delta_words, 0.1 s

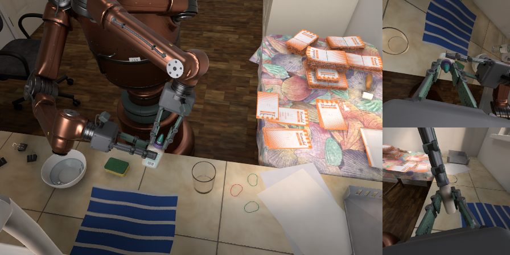R -140 762 555, 92 37 -12, 1 -33 -94, 29. L -107 723 568, -39 87 -31, -92 -37 13, 31. Camera 925, -1 76 65, 100 1 0

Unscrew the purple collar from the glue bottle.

R left 1 near 1 tipaway 0 close 6 L right 1 up 1 tipaway 12 ccw 28 tipleft 10 close 9
